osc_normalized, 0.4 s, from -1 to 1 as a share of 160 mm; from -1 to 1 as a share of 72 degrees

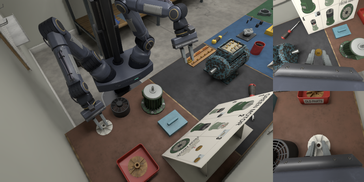R 515 -279 30, 52 15 -84, 28 -96 -1, 23. L 494 230 225, 53 4 -85, -18 -97 -15, 25. Base. Camera 976 -234 795, -59 21 -78, 43 90 -9

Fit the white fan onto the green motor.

[0.003, 0.001, 0.099, 0.001, 0.000, 0.021, 1.00, 0.000, 0.000, 0.000, 0.000, 0.000, 0.000, 0.70, 0.000, 0.000, 0.000]
